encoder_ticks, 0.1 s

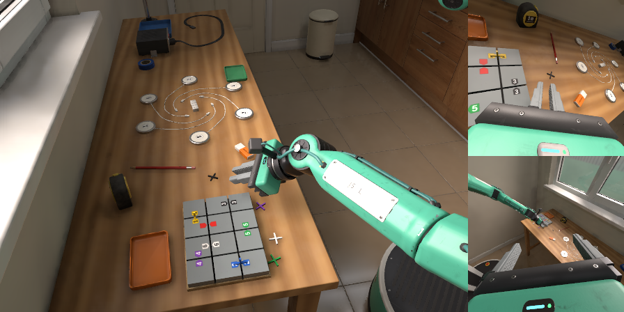R joints 54 24 -21 104 -84 87 -46, 576 -70 472, 2 90 -43, 95 12 30, 110. L joints 4 56 -25 103 9 -40 -104, 613 456 59, 81 10 -58, 32 -90 29, 14. Torso joints 741. Camera 259 910 612, 47 -59 -65, -81 -59 -5
2662,2318,1814,3236,1097,3041,1525,110,2098,2680,1761,3219,2156,1597,860,14,741

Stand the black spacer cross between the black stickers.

2662,2319,1815,3238,1097,3041,1526,110,2152,2625,1705,3186,2033,1548,776,14,741
